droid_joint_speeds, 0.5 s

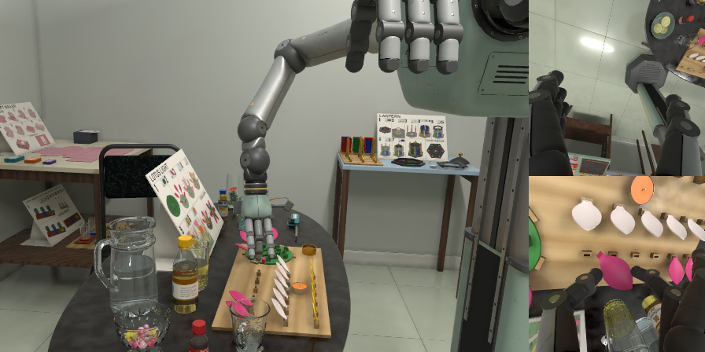R joints 74 54 -123 102 -36 -6 42, 399 -249 87, -2 27 -96, 0 96 27, 36, tips 0 -28 145, 23 94 136, 0 26 146, -23 93 136. L joints 4 134 5 124 -69 40 -138, 376 414 550, 0 0 -100, 0 -100 0, 126, tips 0 76 145, 23 -74 147, 0 -74 147, -23 -74 147. Torso joints 881. Base. Camera 537 823 530, -14 -97 -22, -99 13 3

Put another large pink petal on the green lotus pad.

[0.04, 0.07, -0.06, -0.31, -0.33, 0.50, -1.53, 0.83, 0.000, 0.000, 0.000, 0.000, 0.000, 0.000, 0.000, 0.000, 0.000, 0.000, 0.000, 0.000, 0.00, 0.00, 0.00, 0.00, 0.00, 0.00, 0.00, 0.00, 0.000, 0.000, 0.000, 0.000, 0.000, 0.000, 0.000, 0.000, 0.000, 0.000, 0.000, 0.000, -0.002, 0.000, 0.000, 0.000]
